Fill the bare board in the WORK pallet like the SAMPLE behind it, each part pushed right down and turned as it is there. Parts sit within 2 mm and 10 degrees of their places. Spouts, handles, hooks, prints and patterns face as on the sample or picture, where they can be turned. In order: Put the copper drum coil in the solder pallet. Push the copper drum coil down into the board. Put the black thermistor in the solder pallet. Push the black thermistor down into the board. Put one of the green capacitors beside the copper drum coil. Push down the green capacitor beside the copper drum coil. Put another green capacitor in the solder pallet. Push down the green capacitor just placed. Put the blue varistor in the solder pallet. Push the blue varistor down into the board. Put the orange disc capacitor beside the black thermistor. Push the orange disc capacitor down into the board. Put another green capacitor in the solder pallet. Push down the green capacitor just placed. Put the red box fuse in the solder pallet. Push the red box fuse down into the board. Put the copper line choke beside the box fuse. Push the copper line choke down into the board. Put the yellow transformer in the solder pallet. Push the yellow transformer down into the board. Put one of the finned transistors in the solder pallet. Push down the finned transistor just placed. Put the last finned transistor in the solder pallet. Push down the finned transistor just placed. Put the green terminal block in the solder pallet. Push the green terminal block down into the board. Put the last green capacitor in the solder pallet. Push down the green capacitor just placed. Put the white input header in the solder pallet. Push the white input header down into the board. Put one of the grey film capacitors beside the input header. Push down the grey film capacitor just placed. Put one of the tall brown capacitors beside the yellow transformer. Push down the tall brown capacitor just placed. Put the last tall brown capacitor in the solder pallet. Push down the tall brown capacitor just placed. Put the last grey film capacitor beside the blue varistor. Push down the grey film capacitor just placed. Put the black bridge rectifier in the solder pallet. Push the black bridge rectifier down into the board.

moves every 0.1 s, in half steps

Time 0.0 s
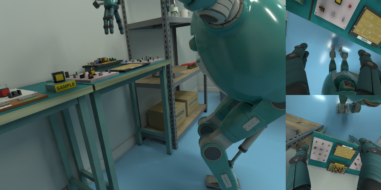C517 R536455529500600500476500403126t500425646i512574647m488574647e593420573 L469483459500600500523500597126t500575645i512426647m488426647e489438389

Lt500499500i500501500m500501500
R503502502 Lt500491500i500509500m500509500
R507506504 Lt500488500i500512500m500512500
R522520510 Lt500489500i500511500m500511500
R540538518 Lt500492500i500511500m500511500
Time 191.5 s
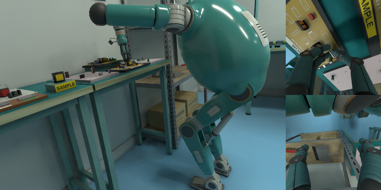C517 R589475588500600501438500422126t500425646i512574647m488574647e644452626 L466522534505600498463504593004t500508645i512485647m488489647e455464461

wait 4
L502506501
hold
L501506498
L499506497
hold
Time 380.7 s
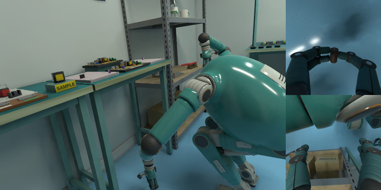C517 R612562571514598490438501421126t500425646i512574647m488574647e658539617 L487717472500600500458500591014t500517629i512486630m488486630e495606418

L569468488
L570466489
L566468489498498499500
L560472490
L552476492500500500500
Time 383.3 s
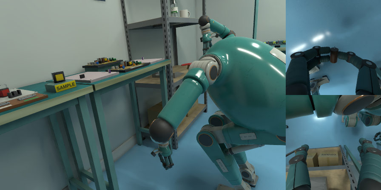C517 R613533571514599490438501422126t500425646i512574647m488574647e664508610 L510677468499600501458499591014t500517629i512486630m488486630e507581403

R500458500e513448489 L499460502e513464498
R500456500e513448489 L498458499e513462498
R501460498e513448489 L498460499e512462500
R500462500e513448489 L500462500e512462500
R498460499e513446489 L502460501e512462500
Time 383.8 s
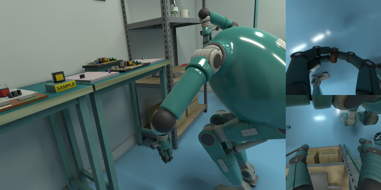C517 R613522571514599491438501422126t500425646i512574647m488574647e667494607 L510666468499600501458499591014t500517629i512486630m488486630e510570403

R498458499e511446488 L501458498e512460500
R500458500e512446486 L501458498e510460499
R499458502e512446486 L500458500e509462500
R500462500e511450488 L500462500e509464500
R500464500e511450488 L499462502e509464500
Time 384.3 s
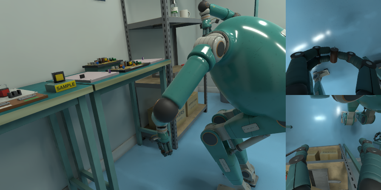C517 R612511571514599491438501422126t500425646i512574647m488574647e670479603 L510655468499600501458499591014t500517629i512486630m488486630e513560402

R500462500e511448488 L500462500e509464500
R500460500e510448487 L500462500e509464500
R498460499e510448487 L500462500e507464499
R497462501e510450487 L500462500e507464499
R499462502e510450487 L501460498t500498500e507464499
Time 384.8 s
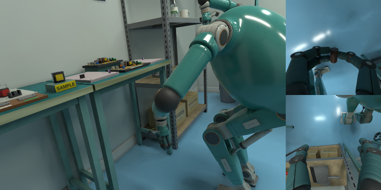C517 R612501571514599491438501422126t500425646i512574647m488574647e672464600 L510644468499600501458499591014t500517629i512486630m488486630e515550402

R500462500e509450489 L501462498e506466501
R500458500e508448486 L500460500e504464500
R500460500498500499500e508448486 L500460500e504464500
R500462500e508448486 L502462501e506466501
R500462500e509446484 L500462500e506466501
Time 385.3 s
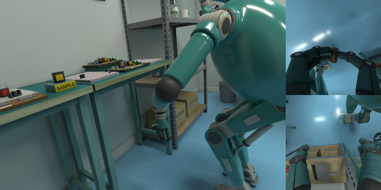C517 R612490571514598490438501422126t500425646i512574647m488574647e674450596 L510634468499600501458499591015t500518630i512486630m488486630e516540402

R498462499e509446484 L500462500498500499500e507466499
R498466499e508448486 L501466498e508468502
R500472500e507452488 L501472498e508470502
R499482502e507464488 L501482498e507480499
R499490502e506478490 L503490499e505492498
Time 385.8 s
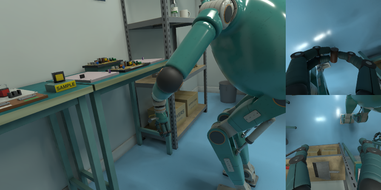C517 R612482571514598490438501422126t500425646i512574647m488574647e676437592 L510625468500600500458500591015t500518630i512486630m488486630e518532402

Re503490495
L500498500
hold
hold
Lt500496498m500503499
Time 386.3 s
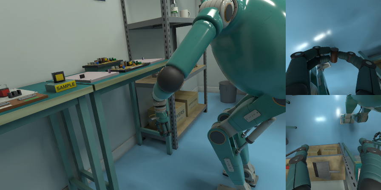C517 R612482571514598490438501422126t500425646i512574647m488574647e676436592 L511625468500600500458500591014t500518630i512486630m488486630e519532402

L497496501
R501498498 L497490501
L497476501
R504498497 L496454503
R506496497 L495432504
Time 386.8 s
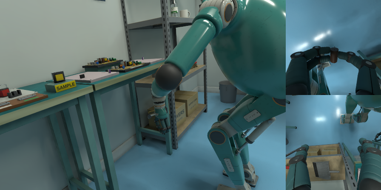C517 R612481571514599490438501421126t500425646i512574647m488574647e677436592 L510618468500600500458500591014t500518630i512486630m488486630e517530401

R507496495 L493414505
R507496495 L492406507
R508494493 L490402506
R510494494 L491402504
R510494494 L491402504
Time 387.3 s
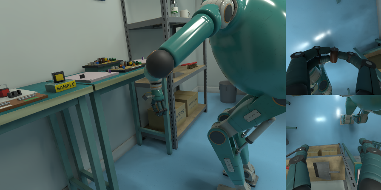C517 R615480569514599490438501422126t500425646i512574647m488574647e678438593 L508592470500600500457500591014t500518630i512486630m488486630e511517397

R511494492 L491404504
R511494492 L489402503
R511494492e507500495 L487404502
R512494491e509498491 L487406502
R512492491e508498493 L487404502
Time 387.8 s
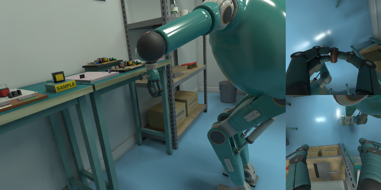C517 R618478567514599490438501422126t500425646i512574647m488574647e679439593 L505566470500600500457500590014t500518630i512486630m488486630e505503396

R511492492e507500495 L487404499
R511494492e507500495 L485404498
R511494492e507500495 L485404498
R511494492e509496491 L485404498
R511494492e510496490 L483404497
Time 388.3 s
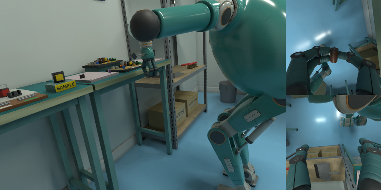C517 R621477565514599490438501422126t500425646i512574647m488574647e682439591 L501540470500600500457499590014t500518629i512486630m488486630e502487395

R510494494e510496490 L483406497
R508496493e509494489 L483404497
R507496495e510492487 L483408497e496452507
R505496496e510490487 L486418497e500448504
R504496497e508490486 L489438496498500499500e500462504
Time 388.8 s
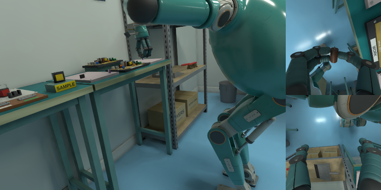C517 R623475563514599490438501422126t500425646i512574647m488574647e684438588 L496516469500600500457500590014t500518629i512486630m488486630e501474396

R504498497e509490484 L492460498e499482506
Re508492486 L496482500
hold
Li500502500
hold
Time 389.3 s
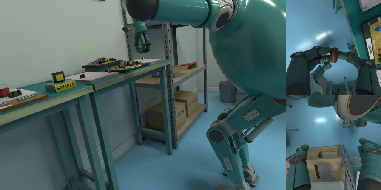C517 R623475563514599490438501422126t500425646i512574647m488574647e686436585 L496512469500600500457500590014t500518629i512486630m488486630e501471397

hold
hold
B501500500
B507500500
B519500500
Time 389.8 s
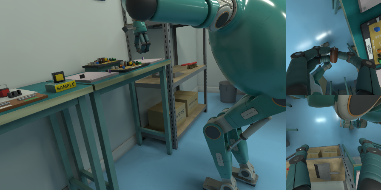C517 R623475563514599490438501422126t500425646i512574647m488574647e685436586 L495512469500600500457500590014t500517629i512486631m488486630e500471397

B533500499
B546500499
B554500499
B558500500
B557500500
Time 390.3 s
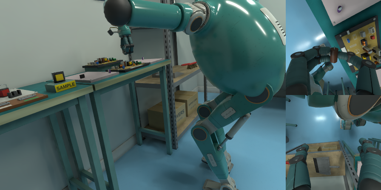C517 R601475581514599490438501422126t500425646i512574647m488574647e666436601 L473512487500600500457500590014t500517629i512486631m488486630e481471413

B549500499
B539500499
B525500500
R505498496500500500500
hold
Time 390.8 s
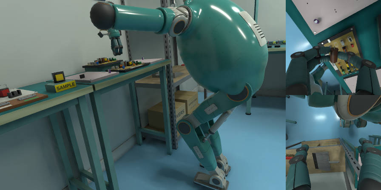C517 R588475590514598489438501422126t500425646i512574647m488574647e651436612 L461512497501600500457501590014t500517629i512486631m488486630e466471424

R507498495
hold
hold
hold
hold
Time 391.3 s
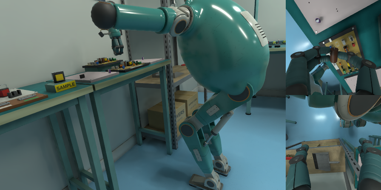C517 R589475590514598490438501422126t500425646i512574647m488574647e652436612 L462512496500600500457500590014t500517629i512486631m488486630e467471424

hold
hold
L494500499500504500500
L483500497500510500500e504488497
L458500493500526500500e505486496
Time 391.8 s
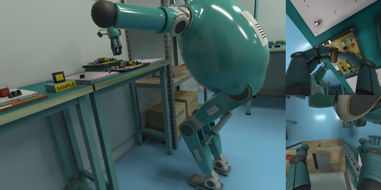C517 R589475590514598490438501422126t500425646i512574647m488574647e652436612 L459512496500600500463500593014t500517629i512486631m488486630e467471424

L432500490500542500500e502496497
L409500486500554500500
L397500484502562501500
L392500484502564501500e488512518
L394500485502564501500e483512527
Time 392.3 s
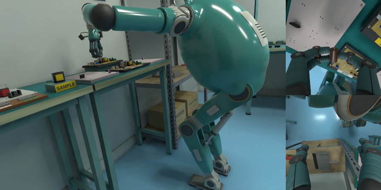C517 R589475590514598490438501422126t500425646i512574647m488574647e652436612 L433512492501600501514499599014t500517629i512486631m488486630e465473426

L394500485501566503500e480510532
L399504485499562502500e480508537
L417508488499550502500
L442514493501536503500
L468524496501522503500i500503498m500502499
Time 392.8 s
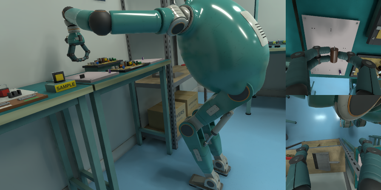C517 R589475590514598490438501422126t500425646i512574647m488574647e652436612 L412514488501600501556499583014t500517629i512486631m488486630e460476435

L489532499
L497540501
L500542500
L500538500
L500534500
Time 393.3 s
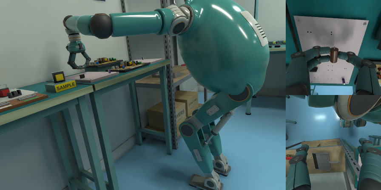C517 R589475590514598490438501422126t500425646i512574647m488574647e652436612 L411525488500600500558500582014t500517629i512486630m488486630e461479434

L502526501
L502518501
L500508500
hold
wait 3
L500504500
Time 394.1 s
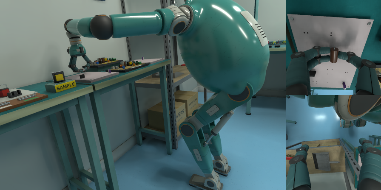C517 R589475590514598490438501422126t500425646i512574647m488574647e652436612 L411528488500600500558500582014t500517629i512486630m488486630e461480433

L500510500
L501514498
L499514497
L498512499
L500510500
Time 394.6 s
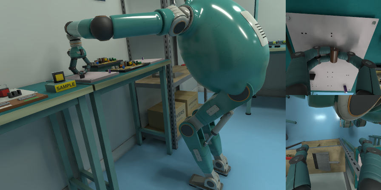C517 R589475590514598490438501422126t500425646i512574647m488574647e652436612 L411531488500600500558500582014t500517629i512486630m488486630e461481433

L500508500
L500504500
hold
hold
Lt500498500i500501500m500501500
Lt500500501i500501500m500501500
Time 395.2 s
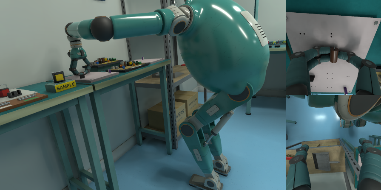C517 R589475590514598490438501422126t500425646i512574647m488574647e652436612 L411532488500600500558500582014t500517630i512486630m488486630e461482433

Lt500502500i500499500m500498500
Lt500503500i500497500m500497500
Lt500504500i500496500m500496500
Lt500506501i500494500m500494500
Lt500506500i500495500
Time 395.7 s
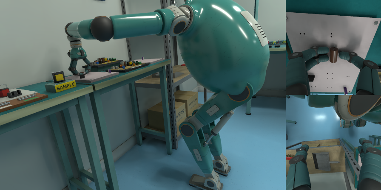C517 R589475590514598490438501422126t500425646i512574647m488574647e652436612 L411532488500600500558500582024t500522630i512481630m488481631e461482433

Li500496500m500496500
hold
Lt500500499
Lt500498500
hold
hold
Lt500499500
Lm500499500
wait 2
L500494500
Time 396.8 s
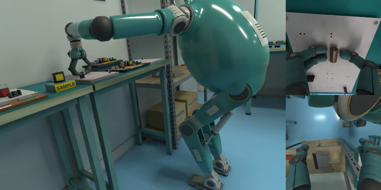C517 R589475590514598490438501422126t500425646i512574647m488574647e652436612 L411532488500600500558500582028t500523629i512478630m488478630e461482433

L500484500
L500472500
L500464500
L500460500
L500462500
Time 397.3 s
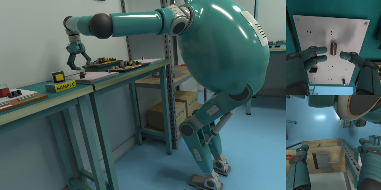C517 R589475590514598490438501422126t500425646i512574647m488574647e652436612 L411524488500600501558500582028t500523629i512478630m488478630e461479433

L500470500
L500478500
hold
hold
hold
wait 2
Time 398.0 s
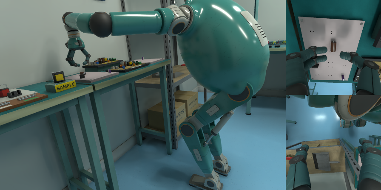C517 R589475590514598490438501422126t500425646i512574647m488574647e652436612 L411520488500600501558500582028t500523629i512478630m488478630e461478434

Lt500506506i500494506m500494506
Lt500519514i500478515m500478515
Lt500539517i500460517m500460517
Lt500541511i500456510m500456510
hold
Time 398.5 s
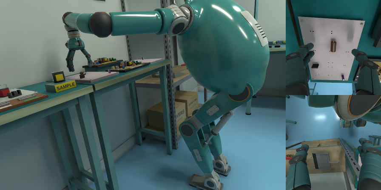C517 R589475590514598490438501422126t500425646i512574647m488574647e652436612 L411520488500600500558500582112t500564648i512435649m488434649e461478434

Lt500517498i500485498m500486498
hold
hold
L501498498503502502500t500497499i500503499m500503499
L502500497505504507500t500488500i500511500m500511500
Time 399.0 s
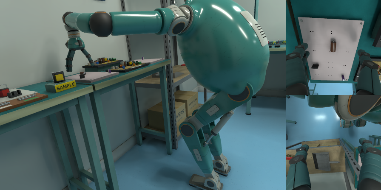C517 R589475590514598490438501422126t500425646i512574647m488574647e652436612 L411520488499600502558499581126t500572646i512429647m488429647e461477433

L506500494513508521500i500511500m500512500
L510500494521512532500t500490500i500511500m500511500
L513500493523514536500t500493500i500511500m500511500
L514500496523514536500t500494500i500511500m500511500
L513502498521514537500t500495500i500511500m500511500e576362471
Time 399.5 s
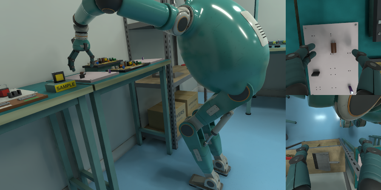C517 R589475589514598490438501422126t500425646i512574647m488574647e652436612 L413520487471593521567504574093t500558646i512447647m488447647e474459417

L511502497522516542500t500494500i500511500m500511500e574380486
L508502490524514548500t500493500i500511500m500511500e570410489
L509500489522512542500t500492500i500511500m500511500e552442492
L510502494517510530500t500491500i500511500m500512500e532474492
L505502498511508525500t500491500i500512500m500512500e517502482
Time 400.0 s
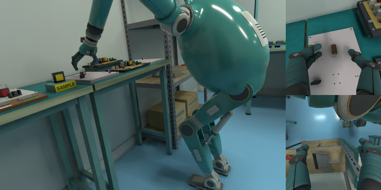C517 R589475590514598490438501422126t500425646i512574647m488574647e652436612 L415520485444573540571517568066t500547646i512463647m488464647e489438414

L505502498510506524500t500491500i500512500m500512500
L505500498511506525500t500492499i500513499m500513499
L504500497509506521500t500489499i500512499m500511499
L501500498506504515500t500488500i500506500m500506500
L501500498504502514500t500488500i500505500m500504500e507530479
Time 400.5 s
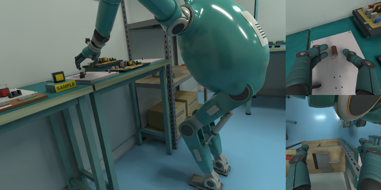C517 R589475590514598490438501422126t500425646i512574647m488574647e652436612 L416520485435559548571525566036t500531646i512478647m488478647e493445407

L500498496504500514500t500488500i500502500e511540472
L500498496505502512500t500498499i500504499m500503499e516546468
L503502499503502511500t500494498i500507498m500507498e514548471
L503504502502502508500t500498500i500501500m500501500e509542480
L502504501t500492498i500503499m500503499
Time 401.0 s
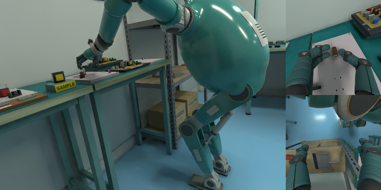C517 R589475590514598490438501422126t500425646i512574647m488574647e652436612 L417520485430551551569529566022t500523644i512484645m488483645e495457400

L500504500t500499501i500497501m500497501
L500504500t500498500i500501500m500501500
L500502500t500501501i500497501m500497501
L500502500
L500502500
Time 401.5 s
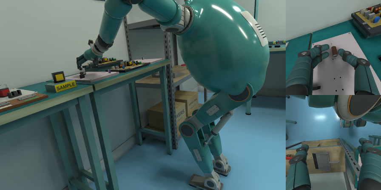C517 R589475590514598490438501422126t500425646i512574647m488574647e652436612 L417521485430551551569529566022t500520645i512481646m488481646e495458400

hold
hold
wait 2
L500504500
L497506501501500503500
L495510502
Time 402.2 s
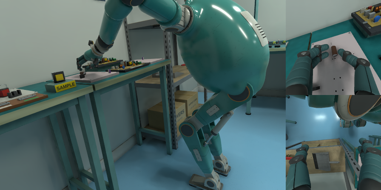C517 R589475590514598490438501422126t500425646i512574647m488574647e652436612 L416522485430550551569529566023t500521645i512481646m488481646e495460399

L493516505
L492520507500502500500
L492520507e493536501
L494518506e497532498
L494512506e495524502
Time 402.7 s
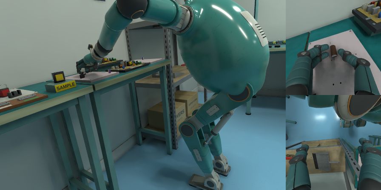C517 R589475590514598490438501422126t500425646i512574647m488574647e652436612 L414527486430549552569530566023t500521645i512481646m488480646e494469399

L496508503
L497504501
hold
L500502500
hold
Lt500501501
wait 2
L498504499
Lt500502501
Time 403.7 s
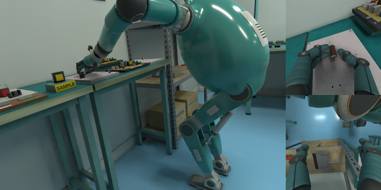C517 R590475590514598490438501422126t500425646i512574647m488574647e652436612 L414527487430549552570529566022t500520645i512481646m488480646e493470399

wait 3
Lt500503501
hold
hold
Lt500495500m500505501
Lt500493500
Lm500506500
Lt500493500m500505499
Lt500496500m500508498
